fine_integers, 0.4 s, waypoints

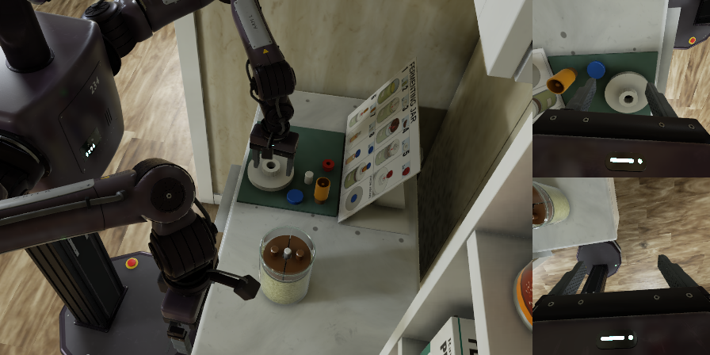R 445 -296 367, 0 0 -100, 0 -100 0, 110. L 459 202 149, 0 0 -100, -100 6 0, 76. Base. Camera 607 -571 1095, -13 61 -78, 97 24 2
44530,-29595,36666,-31412,-2,26,11000,45898,20232,14926,21460,-22872,19,7565,0,0,0

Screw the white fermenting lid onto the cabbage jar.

44531,-29517,36681,-31414,-5,31,11000,44121,27179,9746,26269,-17178,-81,7565,-5,4,2
